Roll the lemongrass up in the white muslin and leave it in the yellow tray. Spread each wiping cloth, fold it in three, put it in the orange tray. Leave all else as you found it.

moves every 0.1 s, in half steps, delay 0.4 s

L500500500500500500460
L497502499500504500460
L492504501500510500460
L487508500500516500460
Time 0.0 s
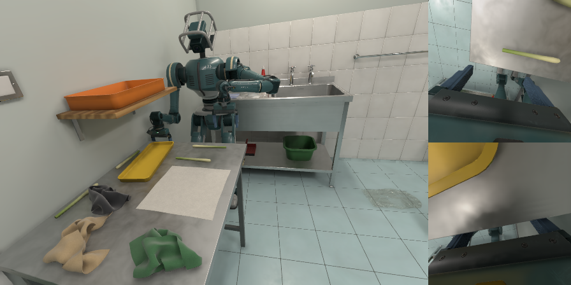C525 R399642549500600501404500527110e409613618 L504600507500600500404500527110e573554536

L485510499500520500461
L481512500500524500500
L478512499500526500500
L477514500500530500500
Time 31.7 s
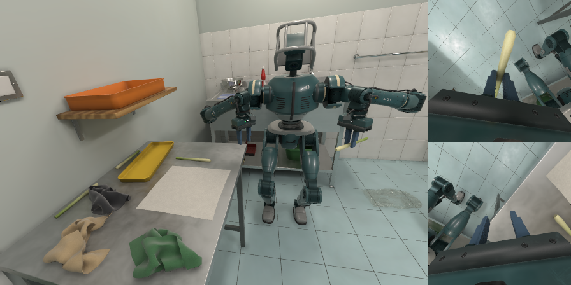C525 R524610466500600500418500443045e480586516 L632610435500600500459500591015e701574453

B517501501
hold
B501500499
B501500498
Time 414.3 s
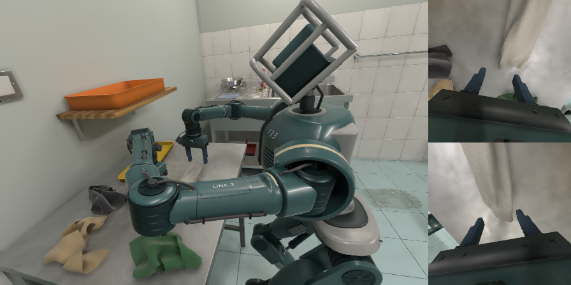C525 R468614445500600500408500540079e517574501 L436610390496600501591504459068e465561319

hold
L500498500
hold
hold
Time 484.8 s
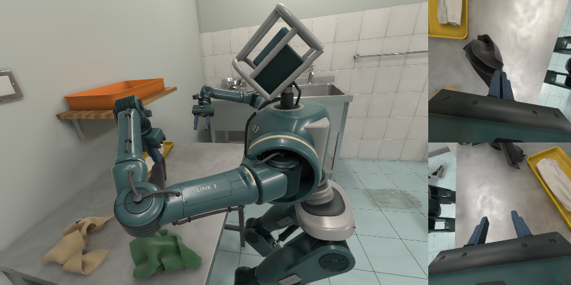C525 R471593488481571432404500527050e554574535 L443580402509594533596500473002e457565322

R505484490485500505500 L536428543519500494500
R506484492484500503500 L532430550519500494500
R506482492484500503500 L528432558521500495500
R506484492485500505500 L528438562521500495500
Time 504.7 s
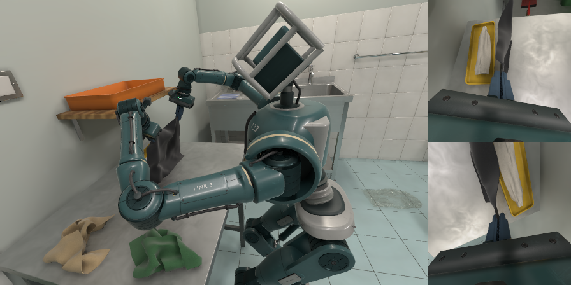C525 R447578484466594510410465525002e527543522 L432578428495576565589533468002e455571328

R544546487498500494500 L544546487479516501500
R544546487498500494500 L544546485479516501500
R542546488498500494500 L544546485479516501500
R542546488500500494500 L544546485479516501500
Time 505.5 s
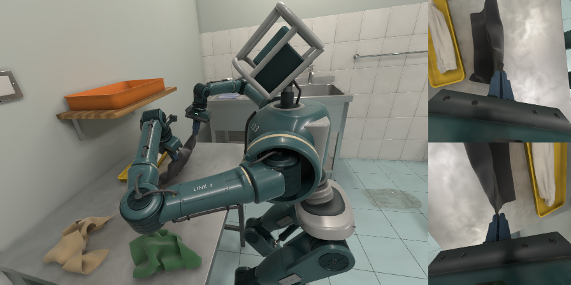C525 R467598478473596507408472526002e535551528 L452598422507592539579519442002e455573330

R544546487497500492500 L544544485483520506500
R542544488497500492500 L542542486483518506500
R540542488497500492500 L540540488485518505500e497498516
R538540487497500492500 L537538490487516505500e498498518
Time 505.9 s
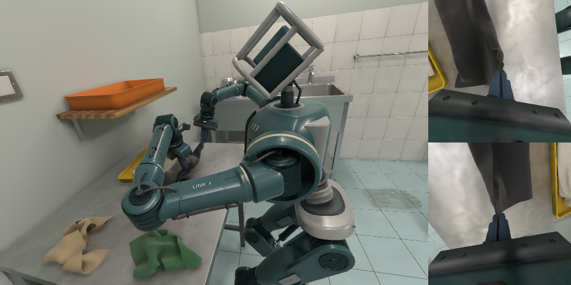C525 R476608476478597506406477526002e538554530 L461607419509597524571511431002e454575333

R537536490498500494500 L533534491487516505500e498508518
R533532491498500494500 L531530492489514504500
R529528492498500494500 L528526490489512506500
R526526491498500494500 L525522492492510507500
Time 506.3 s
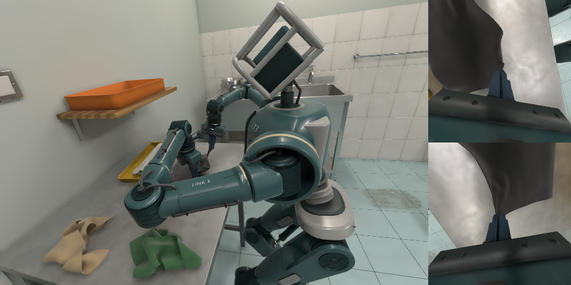C525 R485617473483598505405482527002e540558532 L470617416508599512561505421002e453575337

R523522492498500494500 L523520492494508508500
R519516494 L520518495496506506500
R518514496501500496500 L516514497498506505500
L509506497
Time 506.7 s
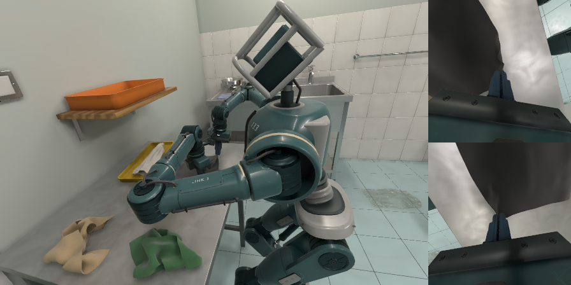C525 R492624471487599503405486527002e541560532 L476623414505600503553500415002e453577341

R504502499
hold
hold
R502500499500500500534 L501500497500500500534
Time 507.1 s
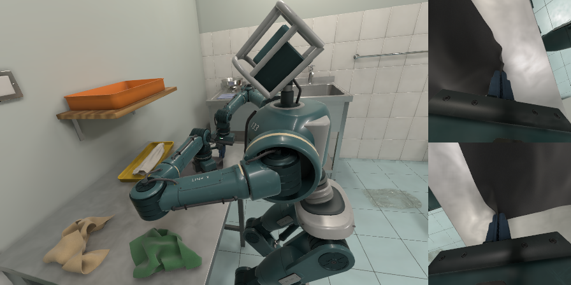C525 R496627470489599503404489527002e541561532 L480626413500600500549500413002e453578343

R504500499 L502498495
R508496497 L502498495
R508494497 L502496495
R508496497 L504496494
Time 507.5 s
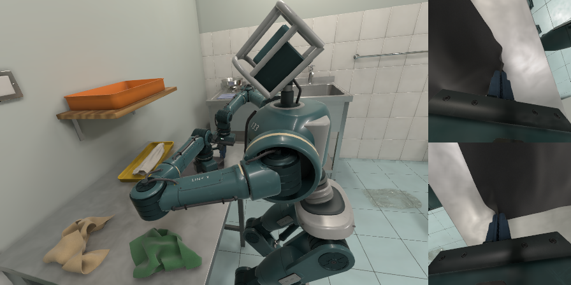C525 R497627470490599503404489527008e541561532 L480626413500600500549500413005e453578343

R506498498 L502496495
R504498499 L501498497
hold
hold
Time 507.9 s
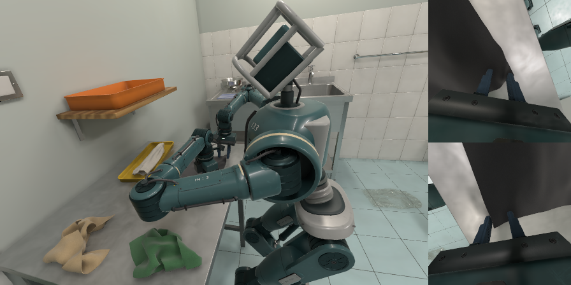C525 R498626470490599503404489527036e541561533 L481625412500600500549500413036e453577342

hold
R500482500499500496500 L502484499498492501500
R500464500497500491500 L501468497498484501500
R494452502496500489500 L499454498500480500500
R487448505495498487500 L493450498500474500500
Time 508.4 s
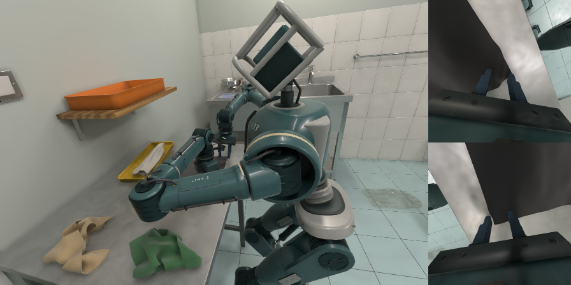C525 R499626469490599503404489527036e542561533 L481625411500600500549500413036e453577342

R465456510497498491500e485478493 L472456505500470500500
R446468516496500495500e477480487 L449468511500468500500
R431480519e470486487 L432480517500466500500
R425484521 L426486519500466500500
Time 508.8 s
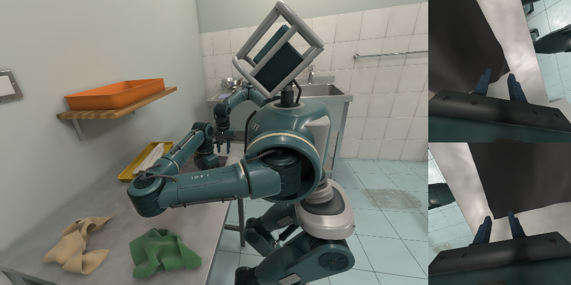C525 R497617470497600501404497527036e541558532 L481616411500600500561500421036e453573342

R425484521 L425488521500468500500
R425484521 L425486521500468500500e500482506
R425486521 L424488520500468500500
R427490521 L424490520501468502500
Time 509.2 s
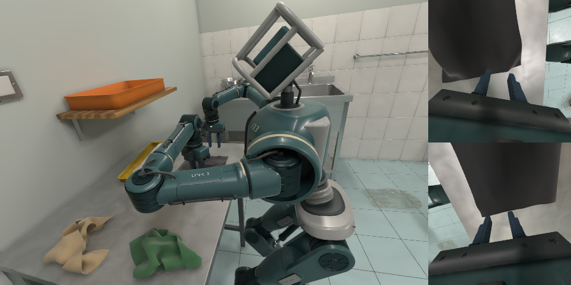C525 R484612474500600499404500527036e535555529 L468611414500600499579500438036e453570342

R433498521e464490481 L431498519501472502500
R441508518e466496482 L438508517501476502500
R452512514 L451516512500480500500
R465514510 L465516510500486500500
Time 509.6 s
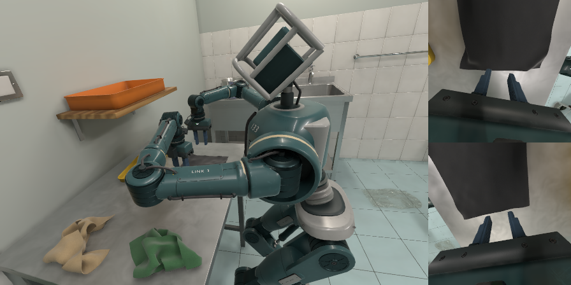C525 R468609478500600499404501527036e527554526 L452609418501600499591499459036e453567344

R483508506 L481510506
hold
R500500500 L500500500
hold
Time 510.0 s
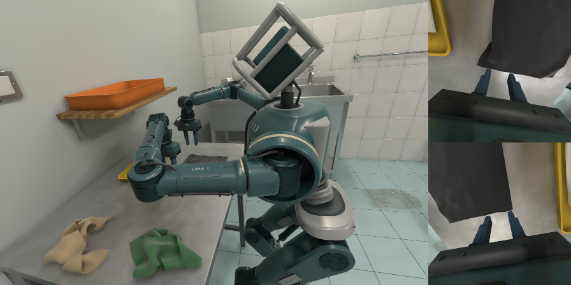C525 R457611481500600499404501527036e521554522 L441611421501600499596499473036e453568348

hold
L492510501500500500494
L483522499
L478534499
L477538500503500501500
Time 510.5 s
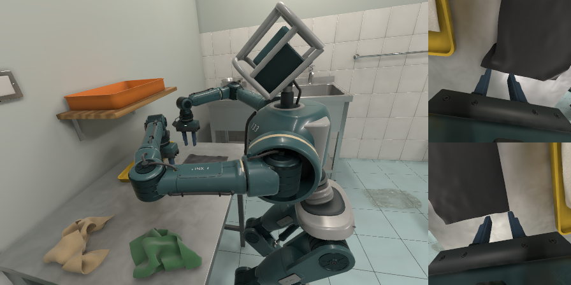C525 R456611481500600499404500527036e520554522 L440612421500600499596499473036e453568348

L479542501
L485542499
L491538499
L496530499
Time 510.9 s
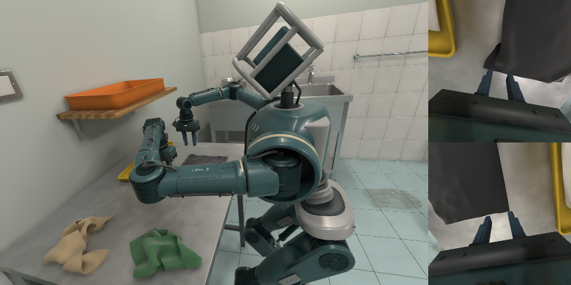C525 R457611481500600499404500527036e520554522 L436617421501600500596499473030e452571348

L498518501
hold
hold
hold
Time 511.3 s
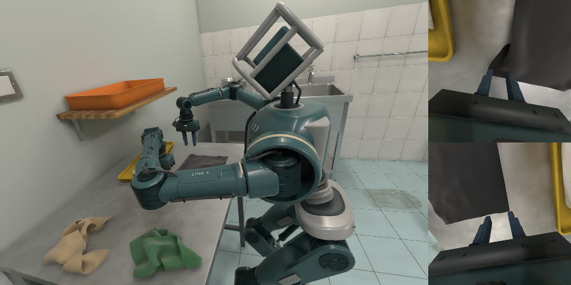C525 R457611481500600499404500527036e520554522 L434625421500600500596500473030e453575348

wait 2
L500502500
L500504500
L500506500
L500506500
L500506500
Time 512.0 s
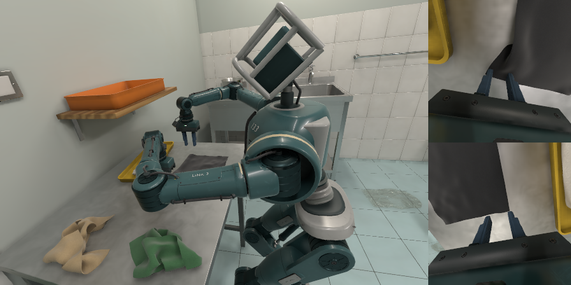C525 R457611481500600499404500527036e520554522 L433627421500600501596500473030e453576348

L502506499
hold
hold
L499506498500500500492
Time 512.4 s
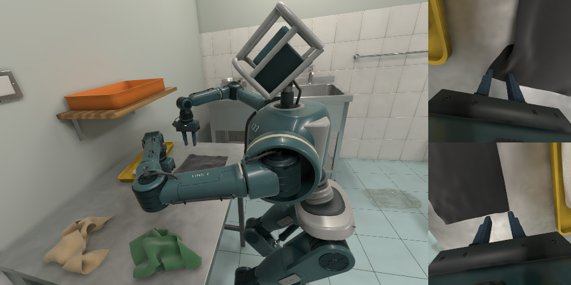C525 R457611481500600499404500527036e520554522 L433628421500600501596500473030e453576348

L501506497
L504506499500500500492
L504506499500500500492
L506506498500500500492
L505506496500500500494
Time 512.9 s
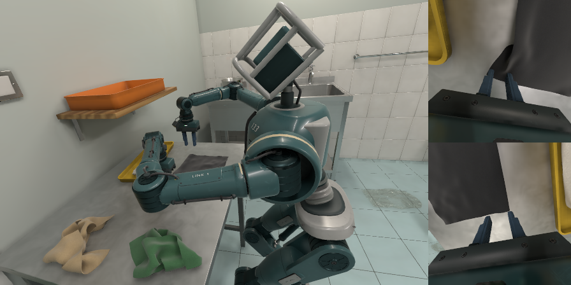C525 R457611481500600499404500527036e520554522 L434628421500600501596500473022e453576348

L505506496498500501496
L504506499497500499497
L504508499499500498497
L504506499
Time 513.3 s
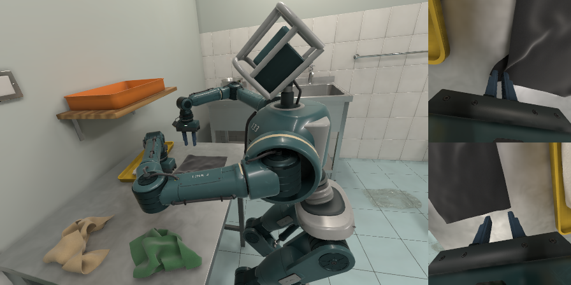C525 R457611481500600499404500527036e520554522 L435628421500600501596501473008e453577347

hold
hold
hold
hold
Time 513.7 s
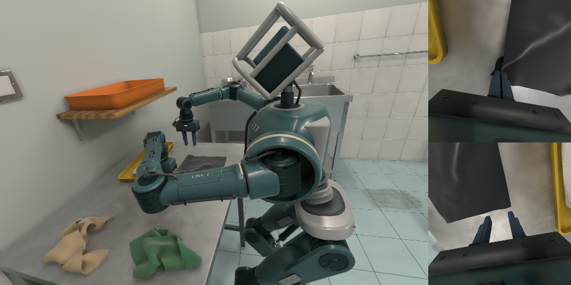C525 R457611481500600499404500527036e520554522 L435628421500600501596500473002e453577347

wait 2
L502498499
L504488499
L506474498
L508466497
L506464498
L506464500
L506464500
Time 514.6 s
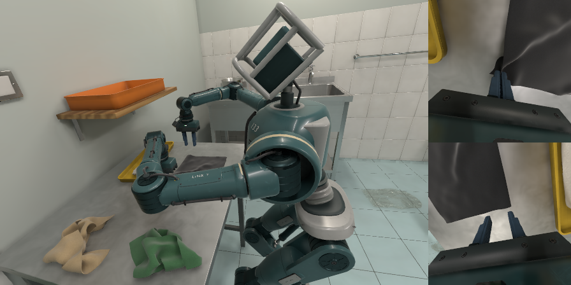C525 R457611481500600499404500527036e520554522 L436626421500600500596500473002e453576347

L508464499
L506470498
L504478499
hold
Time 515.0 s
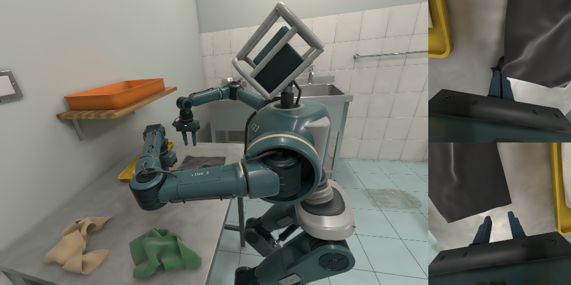C525 R457611481500600499404500527036e520554522 L437618420500600500596500473002e452572347

hold
L500500500
hold
hold
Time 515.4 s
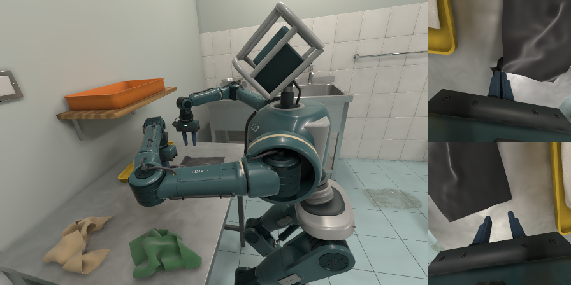C525 R457611481500600499404500527036e520554522 L438612420500600500596500473002e452570347

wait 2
R505496502494500502514 L505484502502500499500
R509490508487500505500 L513468506506500498500
R515486512481500506500 L520454508509500497500
R517484513477500508500 L522448507511500496500e501478489
R520480514473500507500 L522438509511500496500e502470493
R521476518471500508500 L527430512513500495500
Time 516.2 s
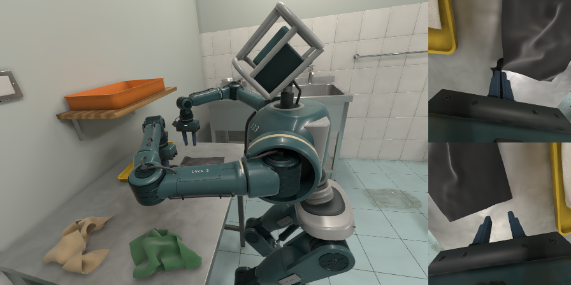C525 R457611481499600497404500527042e523555524 L439610421500600502596500473002e452569347

R522476520470500510500 L530426513515500495500
R523472518468500511500 L530420513517500494500
R525474517465500510500 L530420513517502494500
R522474514465498510500e553514514 L529420516517502494500
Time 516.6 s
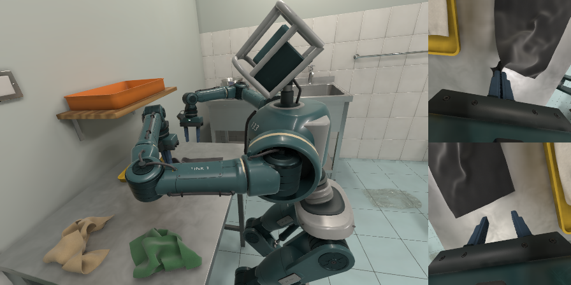C525 R461607484494597479404500527050e534559530 L444598423503599510596500473002e453564345

R518474504468500511500e546512510 L527420516519504494500
R517474494467500509500e541514507 L523418518519508494500
R517474488465500510500e540514505 L521418518521510493500
R515474489465500510500 L519418519520510491500
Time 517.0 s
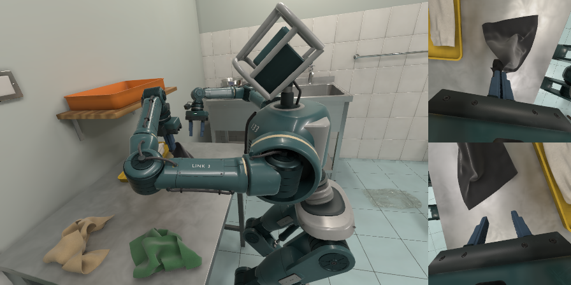C525 R466601488487589456404500527050e546563534 L450581425506597522596500472002e453558345

R515472489467500509500 L519418519520508491500
R515472489467498509500 L519416519520508491500
R516474490468498511500 L521420518519510494500
R514474491470500510500 L518424517519508494500
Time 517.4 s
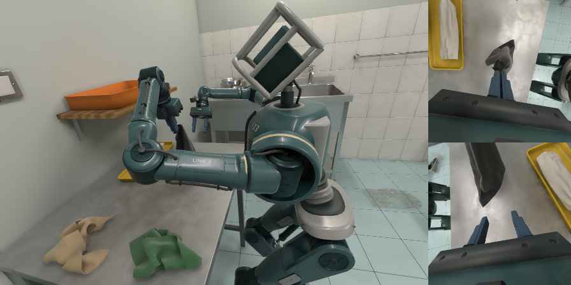C525 R469596487481574435404500527050e555565535 L455564429513593535595499467002e454553347

R514476491473500507500 L518432515517508494500
R512480492477500506500 L513442513515506495500e509476508
R509484495481500506500 L510454511511506496500
R508488497487500505500 L507466508508504497500
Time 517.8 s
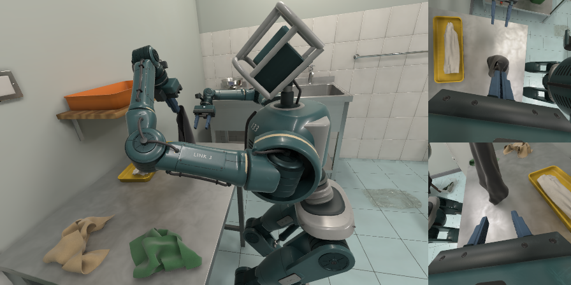C525 R473590485477555419404499527050e561568535 L459546433521586547592499461002e456547351

R504494499492500503500 L506480504506502498500
hold
hold
hold
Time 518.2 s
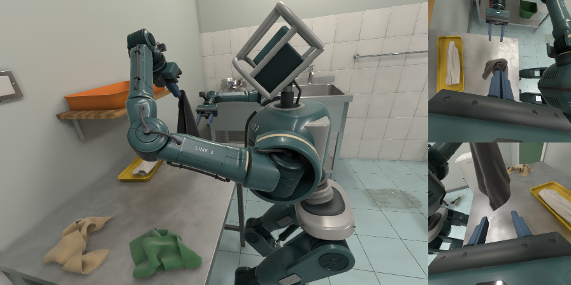C525 R475586483475540412404500527050e564569535 L462534436526580554590500457002e458543354

hold
hold
hold
hold
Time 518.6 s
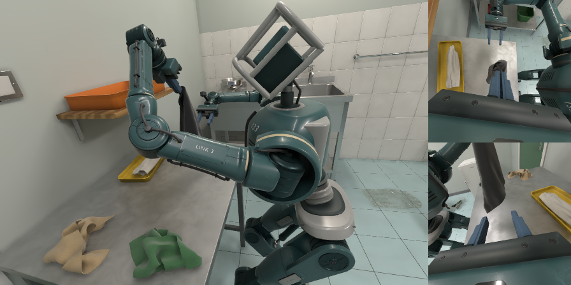C525 R475585483475538411404499527050e565569535 L462533436526579555590500457002e458543354

hold
hold
hold
hold
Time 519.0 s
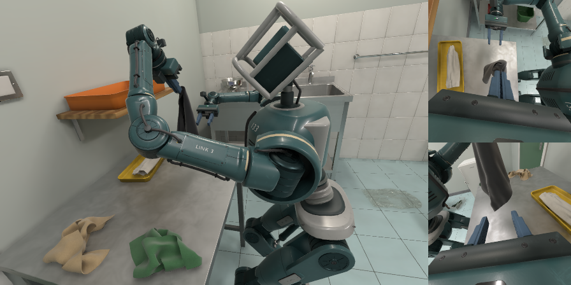C525 R475585483475538411404500527050e565569535 L462533436526579555590500457002e458543354

hold
hold
hold
hold
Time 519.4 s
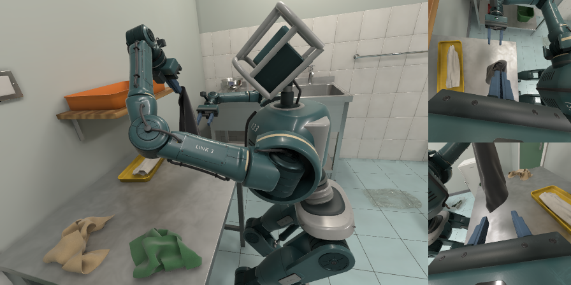C525 R475585483475538411404500527050e565569535 L462533436526579555590500457002e458543354

hold
hold
hold
hold
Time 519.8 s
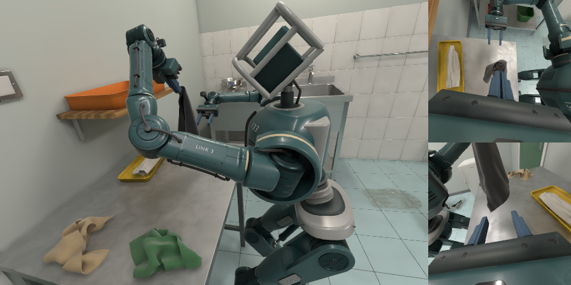C525 R475585483475538411404500527050e565569535 L462533436526579555590500457002e458543354

hold
hold
hold
hold
